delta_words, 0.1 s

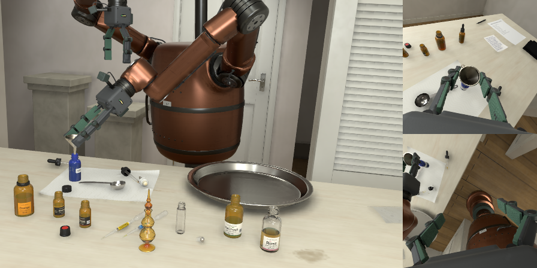R -287 91 1389, 0 100 0, -59 0 80, 138. L -334 285 1076, -60 67 -44, -59 0 81, 54. Camera 415, 1 23 97, 100 -6 0

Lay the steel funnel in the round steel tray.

R right 0 tipaway 0 L right 12 up 34 tipaway 1 cw 1 tipright 1 close 9
